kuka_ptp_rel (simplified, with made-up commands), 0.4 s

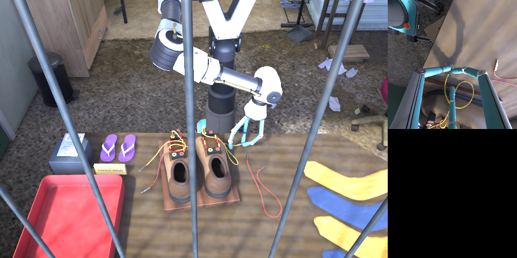R joints 89 14 -114 95 -101 78 -87, 439 -6 822, 8 -21 -97, 99 -13 11, 38, tips 0 -10 200, 0 6 197, -52 30 200. Torso joints 398. Base. Camera 1298 -304 1835, -69 8 -72, 14 99 -2

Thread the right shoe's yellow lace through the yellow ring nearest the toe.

PTP_REL {A1 -0.27, A2 -0.15, A3 -0.16, A4 -0.27, A5 -0.20, A6 -0.21, A7 0.02}
GRIP(22.9)
